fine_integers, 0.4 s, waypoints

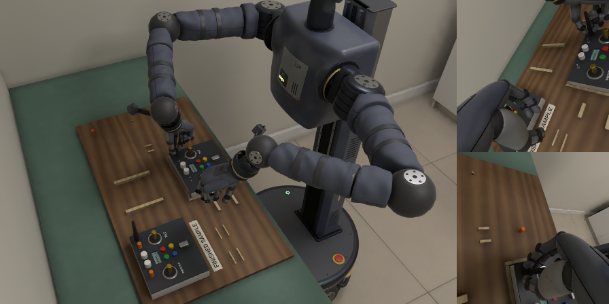R 467 -70 69, 10 12 -99, -67 -73 -16, 8, tips 15 35 124, 24 59 126, 7 58 125, -10 40 66, -21 39 60. L 456 215 138, 0 0 -100, -80 59 0, 23, tips 15 -28 125, 23 -66 126, 7 -66 125, -10 -40 66, -22 -39 60. Base. Camera 764 894 1018, -32 -64 -69, -90 44 1
46688,-6972,6895,-27885,10858,-828,846,1478,3504,12415,2383,5872,12553,673,5828,12544,-986,4007,6602,-2129,3894,5974,45580,21464,13842,-14142,27993,-3,2261,1453,-2820,12474,2330,-6572,12599,670,-6589,12548,-974,-4016,6625,-2150,-3944,5977,0,0,0

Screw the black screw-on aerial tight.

46651,-6992,6890,-27984,10459,-811,0,1558,4232,12165,2312,5432,12393,600,5352,12340,-986,4007,6402,-2129,3893,5774,45601,21408,13853,-14144,27991,6,2250,1451,-2830,12474,2334,-6637,12613,658,-6679,12547,-982,-4019,6564,-2132,-3946,5984,-1,2,-1
